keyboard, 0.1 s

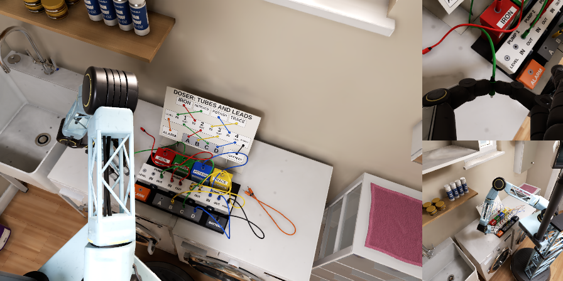R -313 1266 596, 52 85 5, 24 -8 -97, 3, tips 0 -15 158, 30 107 170, 0 12 160, -30 107 170. Base. Camera 1401, 4 88 48, 100 -5 0

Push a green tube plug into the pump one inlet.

> d15 r9 s9 i2 q2 l6 x3 thumb 0 1 0 middle 0 -1 0
